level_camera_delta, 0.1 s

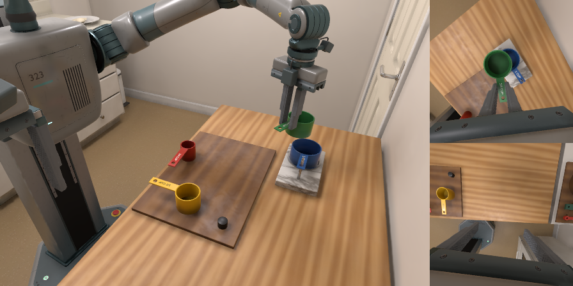R -278 312 269, 0 100 0, -48 0 -87, 128. L 206 401 671, -1 100 1, 65 1 -76, 21. Camera 568, 1 58 82, 100 -1 0

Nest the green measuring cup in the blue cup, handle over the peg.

R500500500500500500500 L534506473500458499479
